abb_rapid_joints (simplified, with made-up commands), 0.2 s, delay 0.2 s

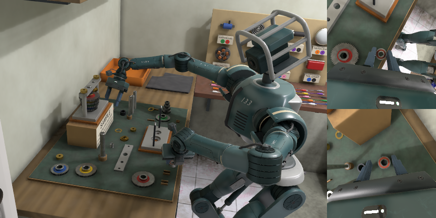R joints 96 48 -112 43 -43 67 -71, 630 -410 60, 32 44 -84, 82 -58 1, 56. L joints 114 55 -120 121 -63 46 -37, 389 112 78, 2 -55 -83, -100 -4 0, 31. Torso joints 285. Base. Camera 609 1103 825, -15 -87 -46, -99 13 8
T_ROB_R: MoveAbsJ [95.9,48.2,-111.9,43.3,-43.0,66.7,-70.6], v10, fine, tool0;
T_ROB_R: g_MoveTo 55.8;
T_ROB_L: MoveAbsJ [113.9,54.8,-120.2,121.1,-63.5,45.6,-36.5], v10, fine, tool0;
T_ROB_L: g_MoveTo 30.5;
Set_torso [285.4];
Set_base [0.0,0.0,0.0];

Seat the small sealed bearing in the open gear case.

T_ROB_R: MoveAbsJ [96.0,48.2,-111.9,43.3,-43.0,66.8,-70.6], v10, fine, tool0;
T_ROB_L: MoveAbsJ [120.8,43.2,-124.2,131.8,-90.9,34.3,17.1], v300, fine, tool0;
T_ROB_L: g_MoveTo 0.8;
Set_torso [284.5];
Set_base [0.0,-0.1,0.0];
